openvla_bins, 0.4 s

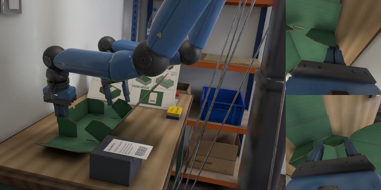R -97 24 1123, 19 98 4, 94 -17 -29, 65. L -276 84 969, -3 89 46, -97 -14 21, 7. Base. Camera 437, 7 -96 -28

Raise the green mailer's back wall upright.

109 121 130 143 116 172 174 128 128 128 128 128 128 0 128 128 128
